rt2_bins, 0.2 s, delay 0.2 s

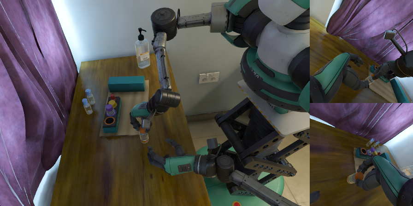R 497 -83 854, 1 -1 -100, 70 -72 1, 21, tips 15 25 124, 24 60 126, 7 63 126, -10 40 63, -21 39 57. L 457 34 880, 27 -93 -25, -96 -28 1, 54, tips 15 -12 125, 24 -82 126, 6 -81 125, -10 -40 66, -22 -39 59. Base. Camera 548 428 1508, -15 -68 -72, -96 27 -6

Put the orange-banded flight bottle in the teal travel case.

0 151 106 140 128 128 141 241 128 131 126 127 126 128 128 128 128 128 128 127 128 128 127 128 128 128 128 128 128 110 128 128 128 128 128 128 128 128 128 128 128 128 128 128 128 128 128 128
